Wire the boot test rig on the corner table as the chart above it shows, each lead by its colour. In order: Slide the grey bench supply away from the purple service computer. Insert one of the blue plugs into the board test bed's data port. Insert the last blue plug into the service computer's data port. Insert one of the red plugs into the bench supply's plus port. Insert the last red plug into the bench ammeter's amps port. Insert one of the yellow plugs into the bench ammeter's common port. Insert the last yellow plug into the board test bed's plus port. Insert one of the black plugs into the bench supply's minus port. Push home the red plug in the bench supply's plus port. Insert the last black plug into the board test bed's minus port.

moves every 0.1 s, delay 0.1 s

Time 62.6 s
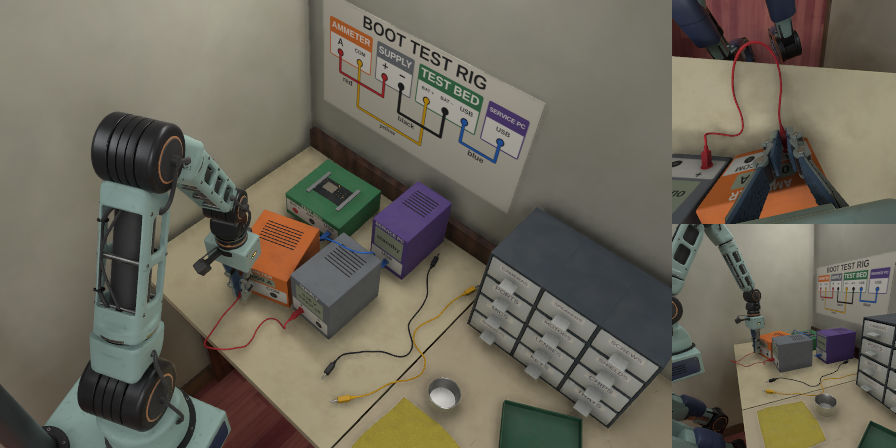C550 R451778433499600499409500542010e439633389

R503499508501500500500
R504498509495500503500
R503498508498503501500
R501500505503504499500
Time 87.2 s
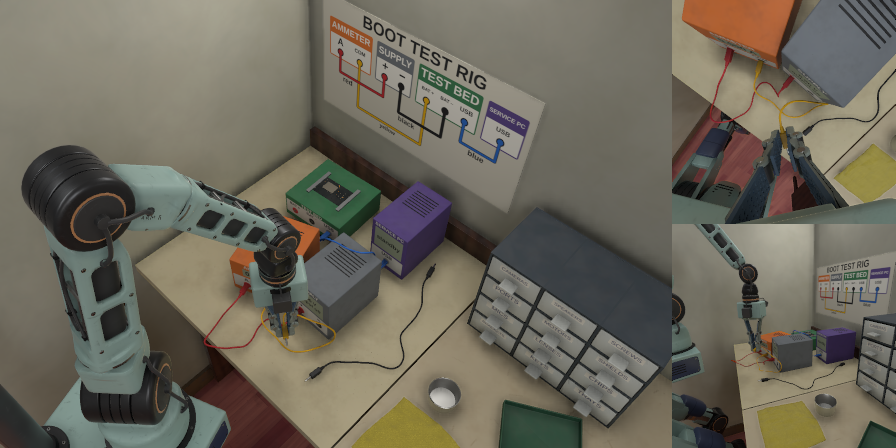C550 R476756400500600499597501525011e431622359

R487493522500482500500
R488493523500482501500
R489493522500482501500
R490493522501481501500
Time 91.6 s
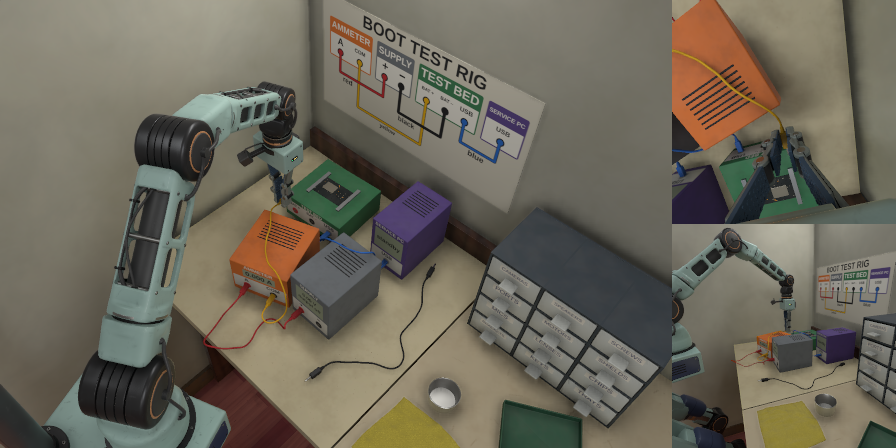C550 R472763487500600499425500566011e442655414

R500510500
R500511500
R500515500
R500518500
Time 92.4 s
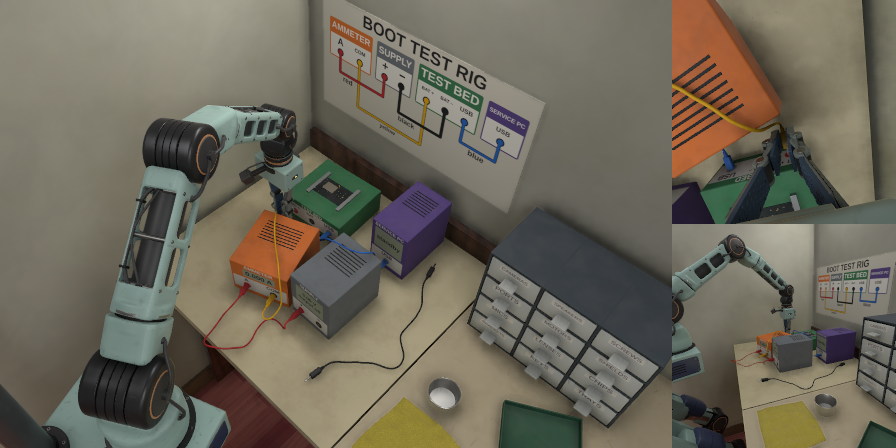C550 R471776486500600499425501566011e443659418

R497507498
hold
hold
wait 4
R503502503
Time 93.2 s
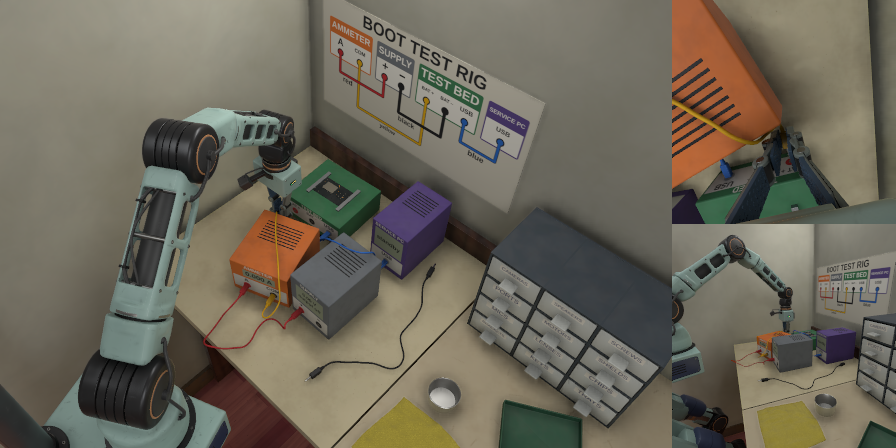C550 R470778485500600499425500566011e443660418

R506502505
R506502506
R505501505
R504501505
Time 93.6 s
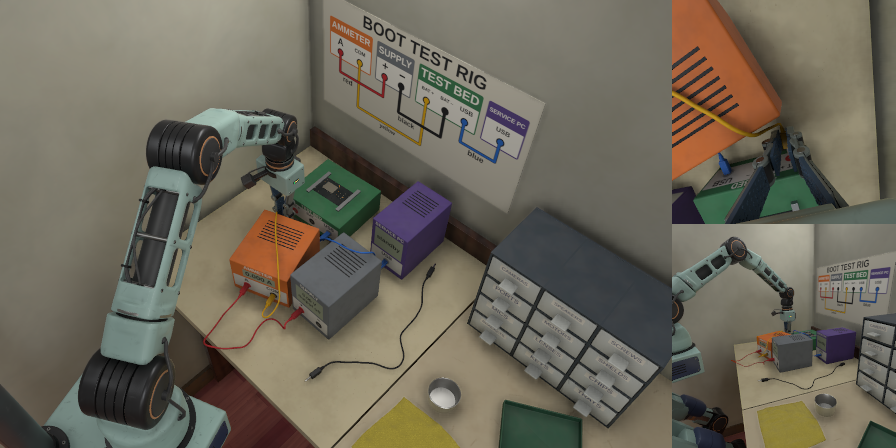C550 R472778487500600499425500566011e444662419

R505501506
R506501508
R508501509
R509502510501500499500
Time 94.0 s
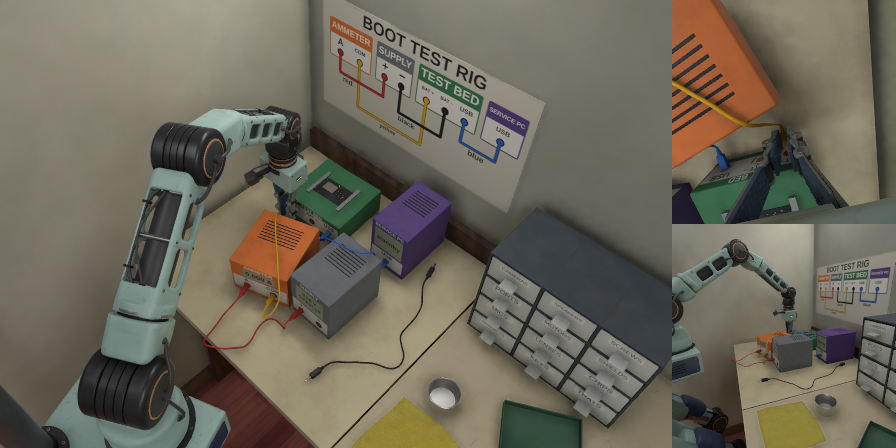C550 R474778489499600498424501565011e445665421

R509502510
hold
hold
R506502507
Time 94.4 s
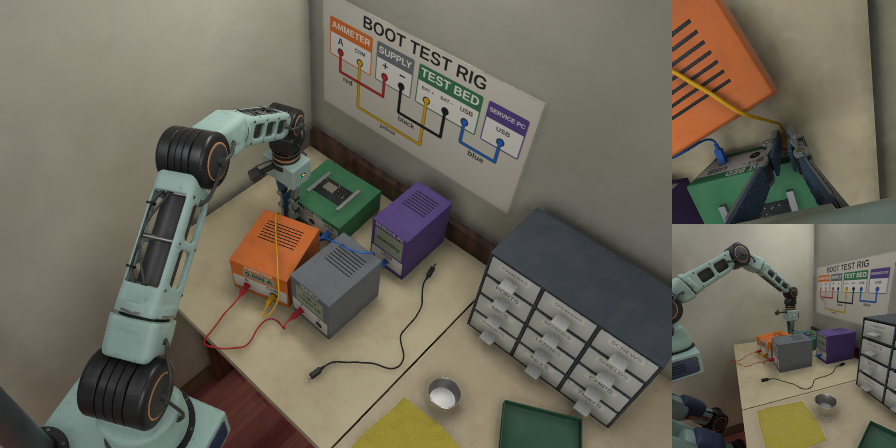C550 R475778491499600498424501565011e446666422

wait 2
R504502504
R501502501
R500502499
R499501499
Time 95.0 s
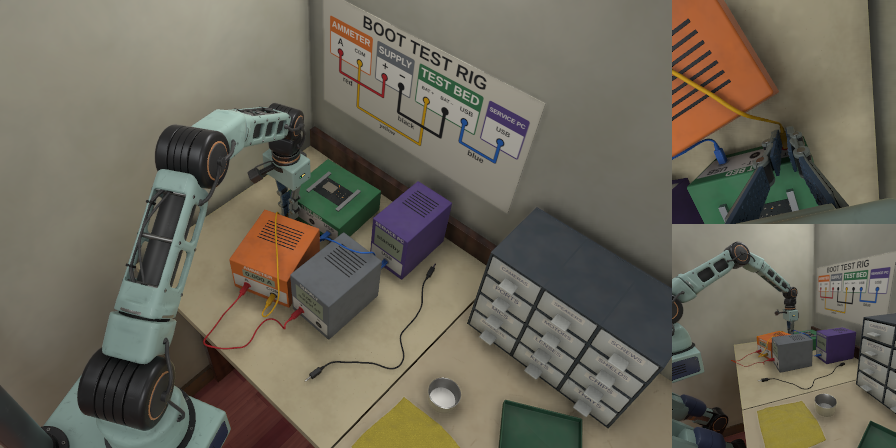C550 R475778491500600499424501565011e446665421

hold
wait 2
R500501499
R500501500500500500517
hold
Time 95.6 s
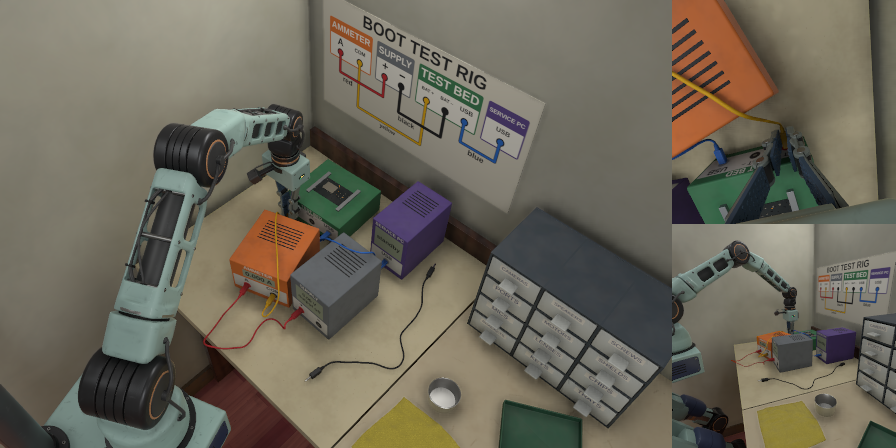C550 R475778490500600499424500565011e446665421

hold
R501500500
hold
hold
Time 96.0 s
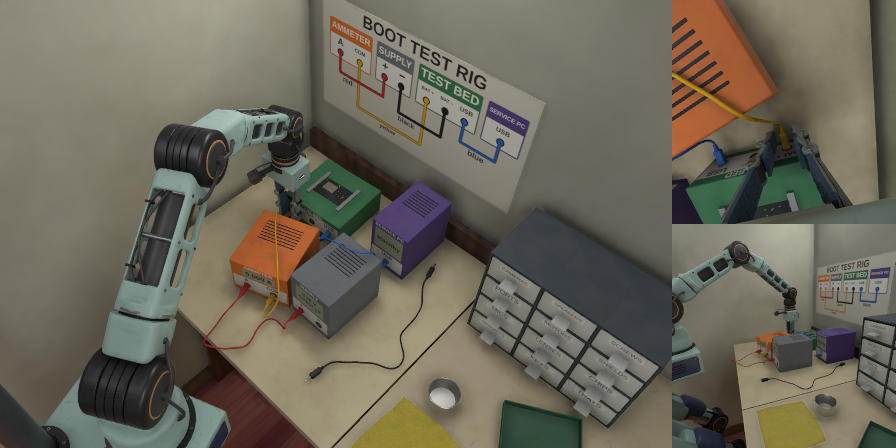C550 R475779490500600499424500565028e446665421

hold
R499490497
R499479494
R505467491
R513463488
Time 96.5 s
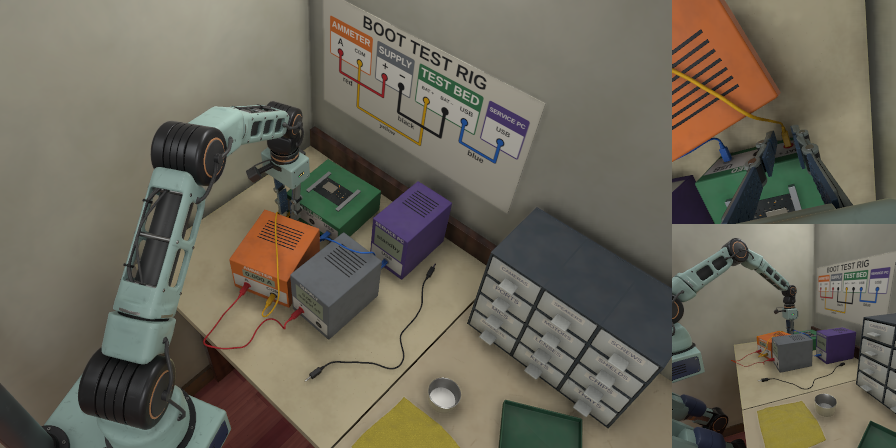C550 R475772489500600500424500565028e445659417

R525462486
R533467485499501500500
R538473482500501501500
R540478478500501501500
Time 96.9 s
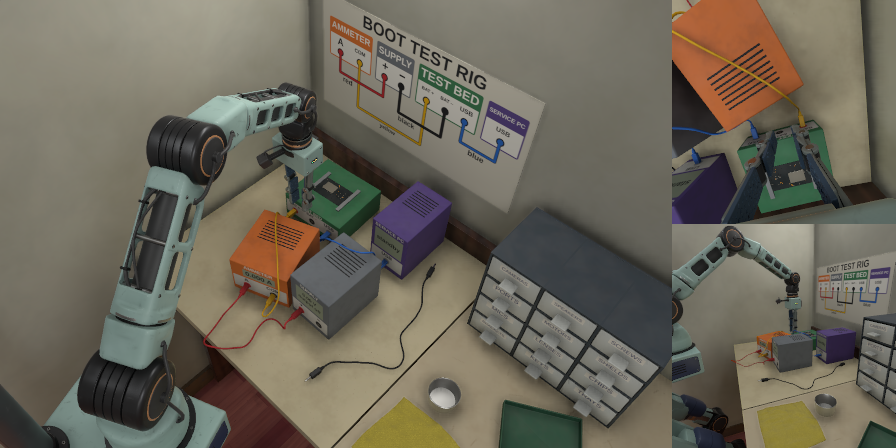C550 R487757482500600499425500566028e450652410

R541483474500501501500
R541486474501501501500
R541488473501501501500
R542488472501501501500
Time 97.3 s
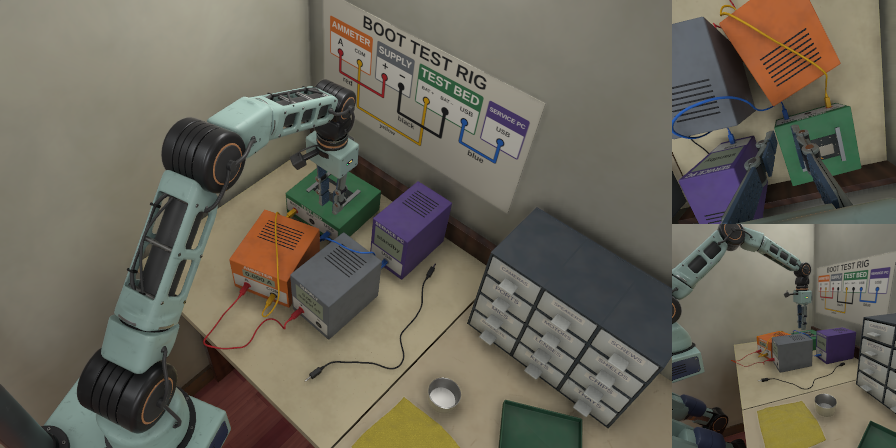C550 R505749471498600501426498567028e458649403

R543490473501500501500
R544492473501500501500
R543494475501499501500
R544496476501499501500
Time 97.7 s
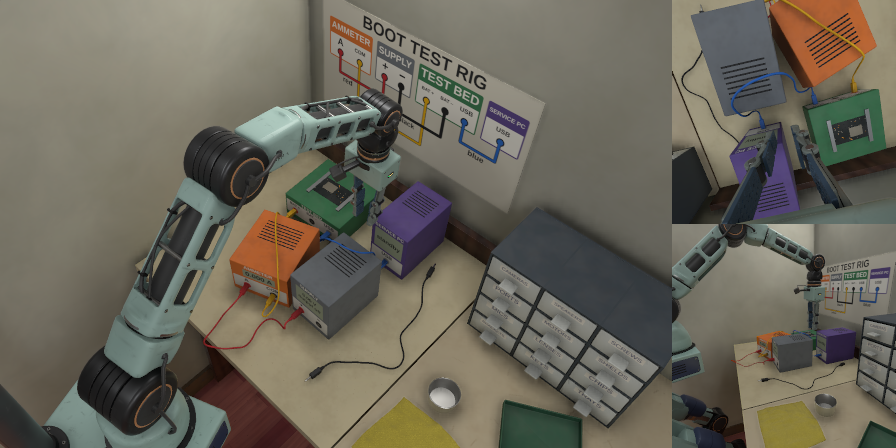C550 R523745459496600503426495567028e467650397

R545498476501499501500
R545501476501499501500
R544506478501498501500
R541514482501497501500
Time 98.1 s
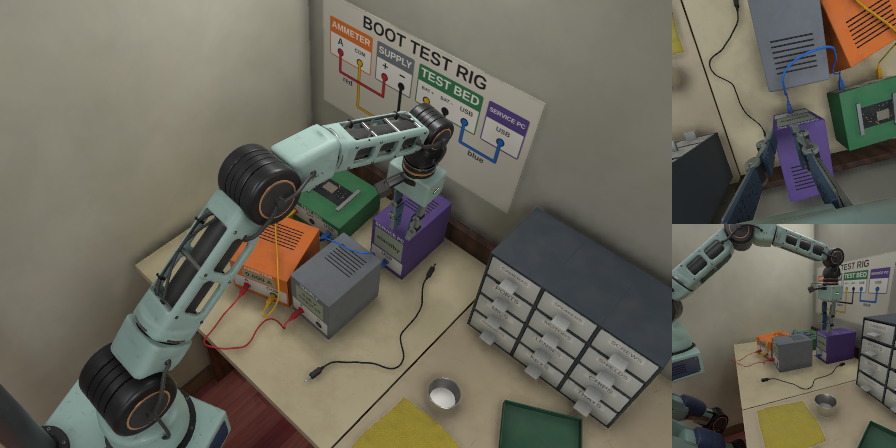C550 R543745448494600505425492566028e480658394

R534525490500496500500
R526534497500494500500
R517540504500493499500
R511540508500494499500
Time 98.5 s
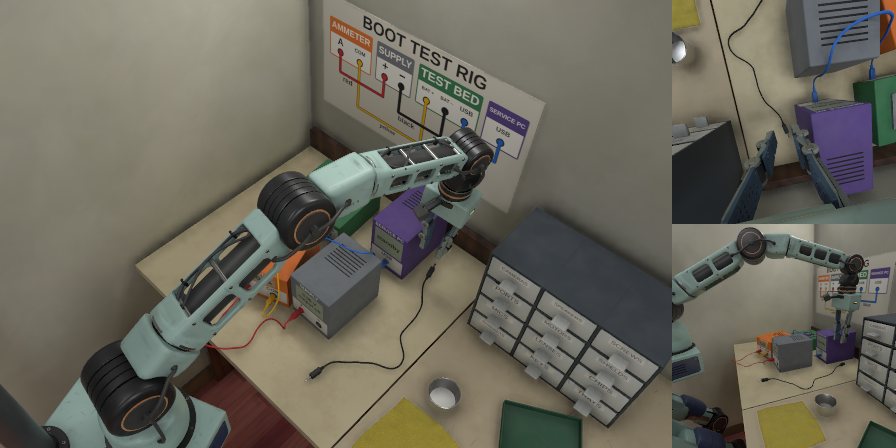C550 R557757444492600504420491559028e490673395

R506534511500494499500
R504527510501495499500
R501519507501497500500
R500511505500498500500
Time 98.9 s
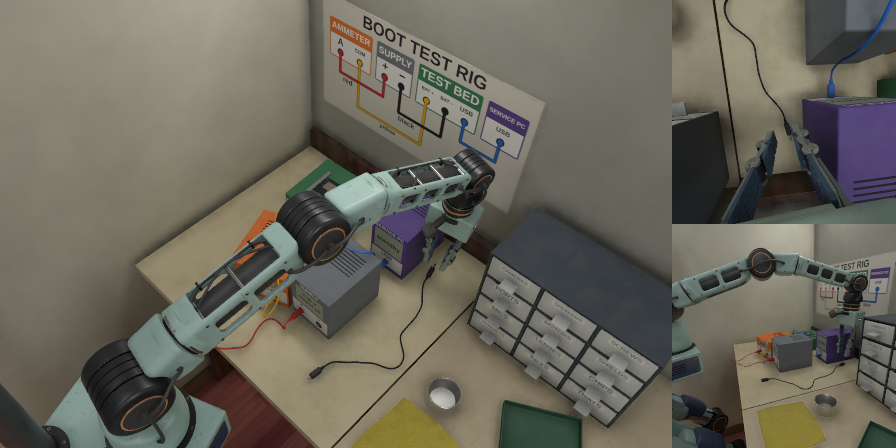C550 R559771448492600504415491553028e494683398

R500506503
hold
hold
hold
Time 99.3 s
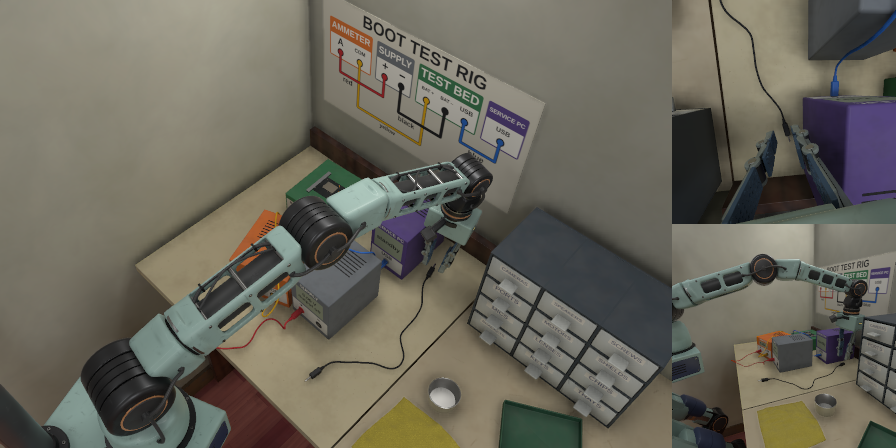C550 R559773449492600504415491551028e494685398

hold
R498510501500500500493
R497520502
R497523503
R498518502
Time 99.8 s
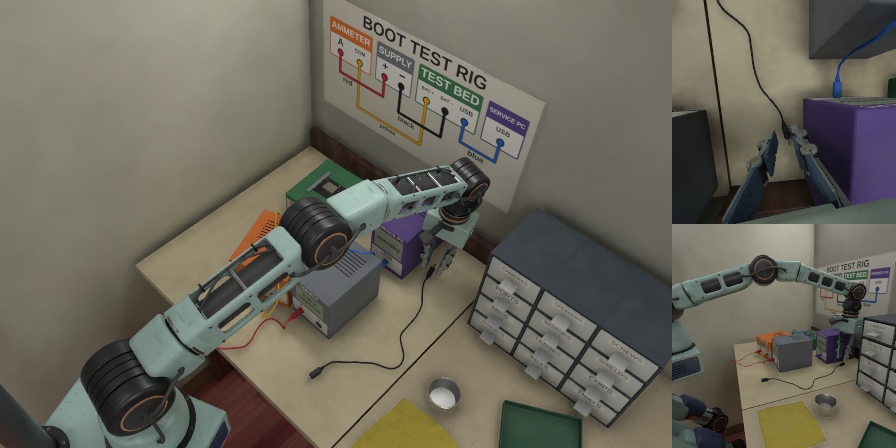C550 R558777450492600504415491552021e494686399

R499513501
R499510500
R499506500
R500503501
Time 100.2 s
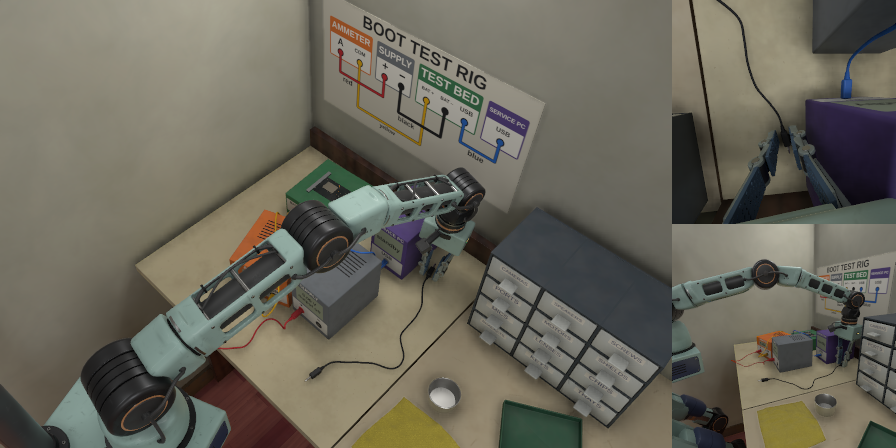C550 R558784450492600504415491551021e494689400

R500502501
hold
R500502501500500500480
hold
